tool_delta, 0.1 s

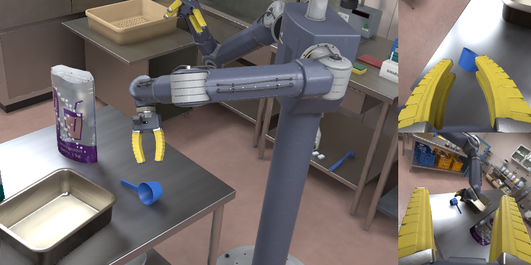R 1 693 1816, 2 15 -99, -91 -41 -8, 110. L -87 1021 1387, 14 80 -59, -98 21 4, 39. Camera 1163, 4 54 84, 100 -7 0

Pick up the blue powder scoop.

R500500500 L494510495498490478507
